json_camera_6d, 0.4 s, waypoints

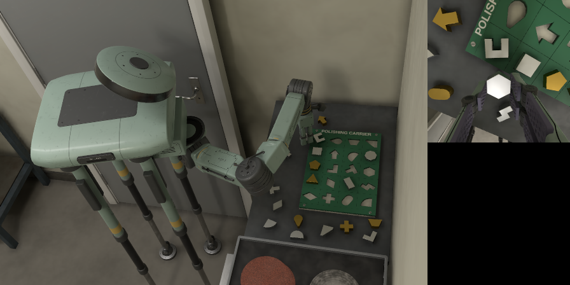R 338 -26 1913, 19 62 76, 24 72 -65, 36. Base. Camera 1578, -19 -62 -76
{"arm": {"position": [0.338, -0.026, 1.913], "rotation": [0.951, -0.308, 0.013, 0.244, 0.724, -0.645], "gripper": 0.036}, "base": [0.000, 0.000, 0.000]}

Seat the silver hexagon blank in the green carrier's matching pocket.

{"arm": {"position": [0.459, 0.027, 1.831], "rotation": [0.946, -0.323, 0.023, 0.261, 0.717, -0.647], "gripper": 0.030}, "base": [0.000, 0.000, 0.000]}
